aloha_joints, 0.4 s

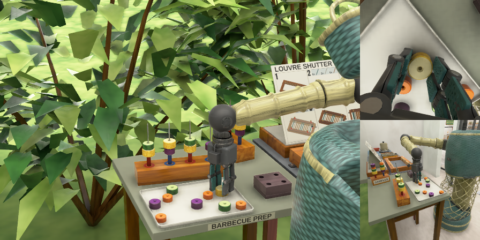R joints 99 20 81 107 97 82 -34, 636 104 35, 0 0 -100, -87 -50 0, 37. Torso joints 568. Camera -918 760 891, 89 -30 -35, -32 -95 -1
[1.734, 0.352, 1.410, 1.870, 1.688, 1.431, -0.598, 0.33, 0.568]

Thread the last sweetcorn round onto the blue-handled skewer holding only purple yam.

[1.749, 0.353, 1.420, 1.868, 1.706, 1.442, -0.607, 0.29, 0.568]
